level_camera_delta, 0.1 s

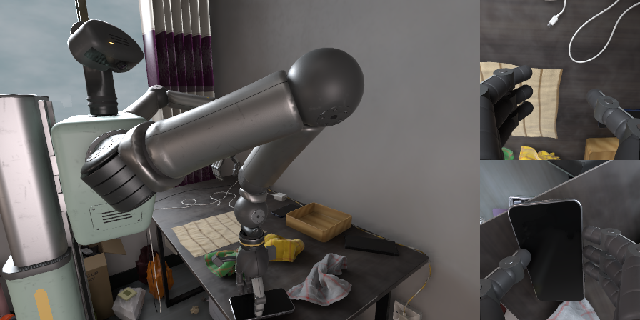R 15 485 555, 0 100 0, -23 0 97, 58, tips 0 -42 145, 23 32 147, 0 33 146, -23 34 147. L -73 352 1176, 0 100 0, 86 0 52, 60, tips 0 39 145, 23 -38 147, 0 -38 147, -23 -38 147. Base. Camera 1255, -1 23 97, 100 4 0

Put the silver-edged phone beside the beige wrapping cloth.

R497492500500499500487t500509499i500496499m500495499r500494499 L500500500500500500501t500500500i500500499m500500499r500500499
